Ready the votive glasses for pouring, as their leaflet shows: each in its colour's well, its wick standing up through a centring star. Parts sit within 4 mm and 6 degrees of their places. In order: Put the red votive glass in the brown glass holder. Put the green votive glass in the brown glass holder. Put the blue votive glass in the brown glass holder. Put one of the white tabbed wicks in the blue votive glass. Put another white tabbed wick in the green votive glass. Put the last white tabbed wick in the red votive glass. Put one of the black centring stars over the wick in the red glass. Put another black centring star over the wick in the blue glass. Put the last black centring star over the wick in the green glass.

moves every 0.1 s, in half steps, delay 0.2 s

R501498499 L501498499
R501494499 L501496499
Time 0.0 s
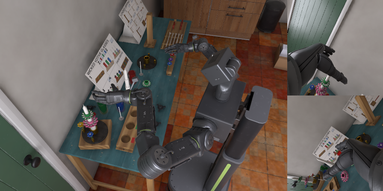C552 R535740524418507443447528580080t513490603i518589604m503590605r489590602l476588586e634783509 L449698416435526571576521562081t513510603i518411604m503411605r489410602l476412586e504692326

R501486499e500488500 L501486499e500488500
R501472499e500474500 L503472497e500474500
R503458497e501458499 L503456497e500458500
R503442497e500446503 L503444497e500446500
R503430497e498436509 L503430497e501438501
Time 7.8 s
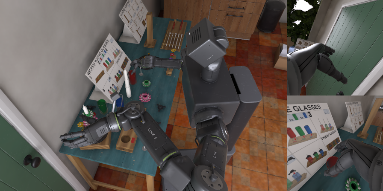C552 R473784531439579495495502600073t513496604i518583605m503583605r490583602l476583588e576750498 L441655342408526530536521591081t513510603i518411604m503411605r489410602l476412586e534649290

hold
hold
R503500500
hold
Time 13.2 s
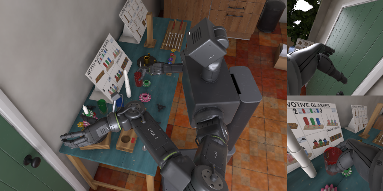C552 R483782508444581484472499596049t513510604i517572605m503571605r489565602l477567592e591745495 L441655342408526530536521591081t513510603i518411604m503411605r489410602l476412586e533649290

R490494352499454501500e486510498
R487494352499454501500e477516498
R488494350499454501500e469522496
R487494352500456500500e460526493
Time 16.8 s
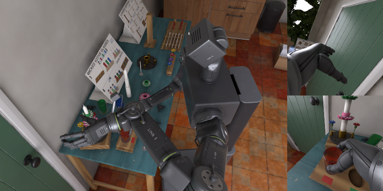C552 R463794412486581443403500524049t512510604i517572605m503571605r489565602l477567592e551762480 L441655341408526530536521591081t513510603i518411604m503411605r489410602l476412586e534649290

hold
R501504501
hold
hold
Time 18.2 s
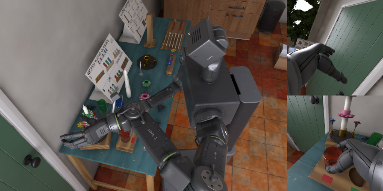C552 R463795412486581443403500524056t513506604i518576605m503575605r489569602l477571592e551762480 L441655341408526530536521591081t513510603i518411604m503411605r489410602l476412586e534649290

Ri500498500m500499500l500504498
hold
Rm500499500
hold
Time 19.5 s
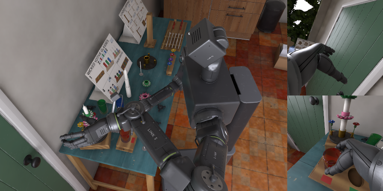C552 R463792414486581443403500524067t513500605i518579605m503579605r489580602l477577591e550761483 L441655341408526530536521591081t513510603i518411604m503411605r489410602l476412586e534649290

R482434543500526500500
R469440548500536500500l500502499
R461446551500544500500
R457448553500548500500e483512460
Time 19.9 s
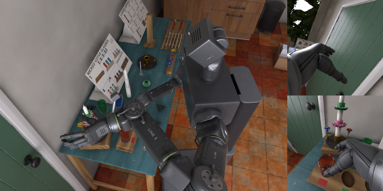C552 R461782419482581444405500532074t513496604i518583605m503582605r489583602l476582589e550761483 L441655341408526530536521591081t513510603i518411604m503411605r489410602l476412586e534649290

R454452556500552500500e476512456
R451458559500552500500
R447468569500554500500
R444478576501552501500
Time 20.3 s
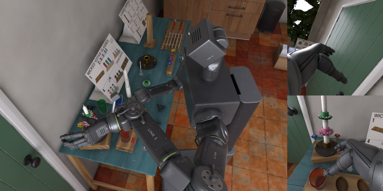C552 R453773429467581452418501557074t513496604i518583605m503582605r489583602l477582589e547763477 L441655341408526530536521591081t513510603i518411604m503411605r489410602l476412586e534649290

R441488584503554500500
R440496589503554500500
R443508589501554499500e459498473
R448520583500552500500
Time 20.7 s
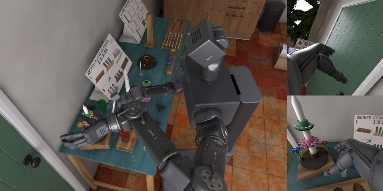C552 R445770439456581461434501575074t513496604i518583605m503582605r489583602l477582589e542763471 L441655341408526530536521591081t513510603i518411604m503411605r489410602l476412586e534649290

R455534575501552501500
R462544571501552501500
R464552565503554500500
R466556564503554500500
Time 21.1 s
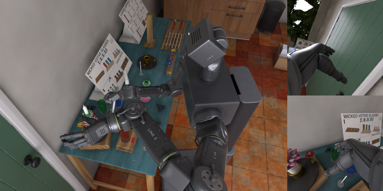C552 R436774452448581475457501590074t513496605i518583605m503582605r489583602l477582589e537763467 L441655341408526530536521591081t513510603i518411604m503411605r489410602l476412586e534649290

R467556559501552499500
R470552556501548499500
R476542546500540500500
R483532536501530501500
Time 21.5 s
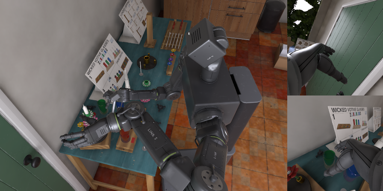C552 R431782463443582490484500599074t513496605i518583605m503582605r489583602l477582589e531762461 L441655341408526530536521591081t513510603i518411604m503411605r489410602l476412586e534649290

R491520522
hold
R500504506500504500500
hold
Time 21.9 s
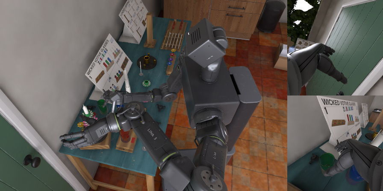C552 R428787468442582500499500600074t513496605i518583605m503582605r489583602l477582589e528761459 L441655341408526530536521591081t513510603i518411604m503411605r489410602l476412586e534649290

hold
hold
hold
hold
R500498503
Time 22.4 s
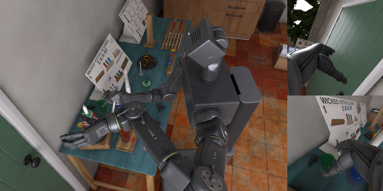C552 R428787468443582500500500600074t513496605i518583605m503582605r489583602l477582589e527761459 L441655341408526530536521591081t513510603i518411604m503411605r489410602l476412586e534649290

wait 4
R499506501e495498506
R494514500e492496506
R490524499
R484532499
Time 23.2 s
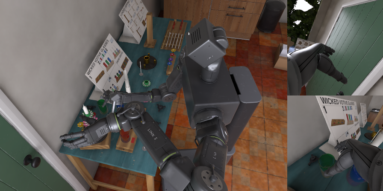C552 R427788469443582500500500600074t513496605i518583605m503582605r489583602l477582589e527761460 L441655341408526530536521591081t513510603i518411604m503411605r489410602l476412586e534649290

R483538498
R480540498
R483536498
R487528499
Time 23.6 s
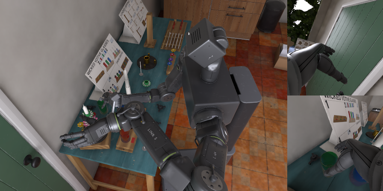C552 R425793468443582500500500600074t513496605i518583605m503582605r489583602l477582589e524760459 L441655341408526530536521591081t513510603i518411604m503411605r489410602l476412586e534649290

R494518500
hold
hold
Rt500503500i500496500m500497500r500497500l500497501
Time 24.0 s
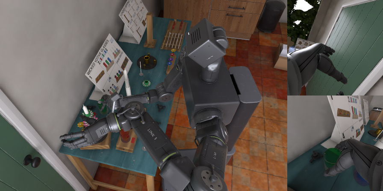C552 R422798468443582500500500600074t513496605i518583605m503582605r489583602l477582589e522759458 L441655341408526530536521591081t513510603i518411604m503411605r489410602l476412586e534649290

Rt500505500i500494500m500495500r500495500l500496502
Rt500505500m500495500r500495500l500495502
Rt500505500i500495500m500495500r500495500l500494501
Rt500505500i500494500m500495500r500495500
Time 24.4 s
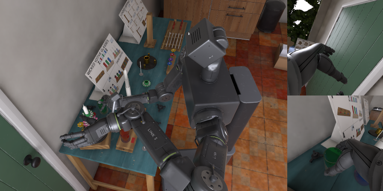C552 R422798468443582500500500600067t513499605i518578605m503579605r489580602l477578591e522759458 L441655341408526530536521591081t513510603i518411604m503411605r489410602l476412586e534649290

Ri500494500m500495500r500495500l500494500
Rt500504500i500494500m500495500r500495500l500495500
Rt500504500i500494500m500495500r500495500l500494500
Rt500504500i500495500m500495500r500495500l500494500
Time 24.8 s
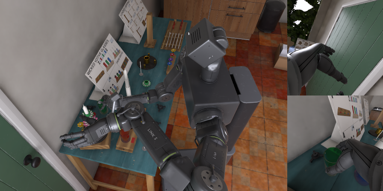C552 R422798468443582500500500600054t513505605i518571605m503573605r489573602l477570591e522759458 L441655341408526530536521591081t513510603i518411604m503411605r489410602l476412586e534649290

Rt500499500i499500500m500495500r500495500l500494500
Rt500505500i500498500m500499500r500494500l500500501
Rt500516499i500492500m500497500l500502500
Rt501527496i500487498m500495499
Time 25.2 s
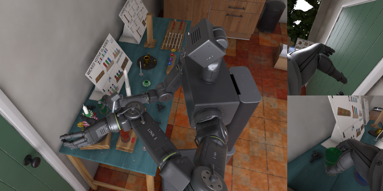C552 R422798468443582500500500600052t513505605i518570605m503569605r489567602l477564592e522759458 L441655341408526530536521591081t513510603i518411604m503411605r489410602l476412586e534649290

Rt501529495i499485498m500493498
Rt502529494i499483497m500490498r500498500l500499500
Rr501496499l500498500
Rt502528495
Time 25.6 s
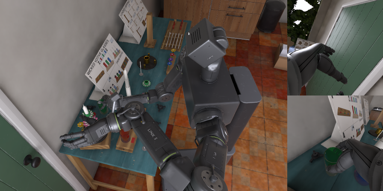C552 R422798468443582500500500600048t513508604i518569605m503570605r489565602l477566592e522759458 L441655341408526530536521591081t513510603i518411604m503411605r489410602l476412586e534649290

hold
hold
hold
R501488501
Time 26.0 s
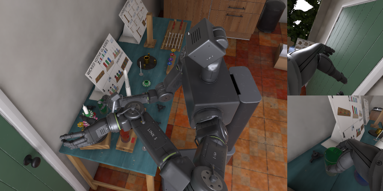C552 R422798468443582500500500600048t513508605i518569605m503569605r490564602l477564592e522759458 L441655341408526530536521591081t513510603i518411604m503411605r489410602l476412586e534649290

R501476501
R501454499500496500500
R503436497500492500500
R505424494500480500500
R509420487500468500500
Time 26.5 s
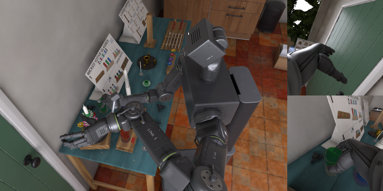C552 R422791468443582499498500600048t513508605i518569605m503569605r490564602l477564592e523759459 L441655341408526530536521591081t513510603i518411604m503411605r489410602l476412586e534649290

R522428474500458500500e531510537
R535438459500452500500e541512541
R553454440500448500500e554516539
R565464427500446500500e562516536
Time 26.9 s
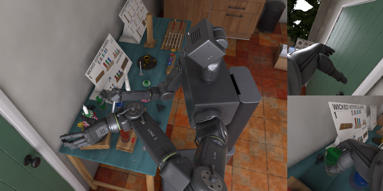C552 R424781464444582489480500598048t513508605i518569605m503569605r490564602l477564592e527760463 L441655341408526530536521591081t513510603i518411604m503411605r489410602l476412586e534649290

R576472418500444500500
R580476413499444501500
R581478412500444500500
R581480409500446500500
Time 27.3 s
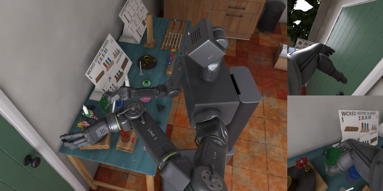C552 R435776452449582474453500588048t513508605i518569605m503569605r490564602l477564592e537763468 L441655341408526530536521591081t513510603i518411604m503411605r489410602l476412586e534649290

R581480412500446500500e548502533
R583486416497450500500e545500534
R587506436497464500500t500528494m501490498r500497500e558500529
R592530457
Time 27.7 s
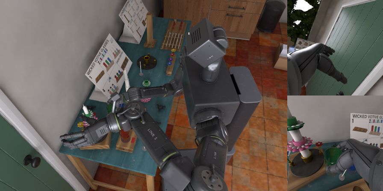C552 R447773438458582461431499572048t513508605i518569605m503569605r490564602l477564592e545763473 L441655341408526530536521591081t513510603i518411604m503411605r489410602l476412586e534649290

R596556485499502499500
R595574506499516499500
R581570515500522500500
R561558516500520500500
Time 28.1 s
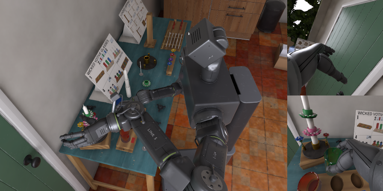C552 R461780433461582458427500568048t512508604i518569605m503569605r489564602l477564592e558764474 L441655341408526530536521591081t513510603i518411604m503411605r489410602l476412586e534649290

R539536511
hold
hold
hold
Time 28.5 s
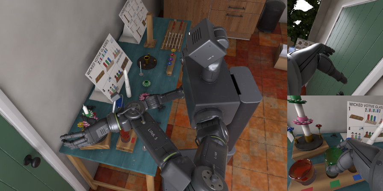C552 R468787435457582462433500574048t512508604i518569605m503569605r489564602l477564592e568763472 L441655341408526530536521591081t513510603i518411604m503411605r489410602l476412586e534649290

hold
Rt502528495
hold
R501502501
R501506501
R501510501e497500506
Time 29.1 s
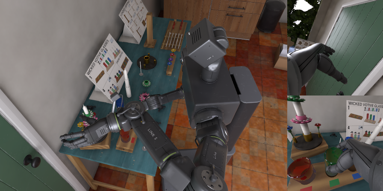C552 R469788435457582462433500575048t512508604i518569605m503569605r489564602l477564592e569763472 L441655341408526530536521591081t513510603i518411604m503411605r489410602l476412586e534649290

R501512501e497498506
R501512501
R501512501
R501512501
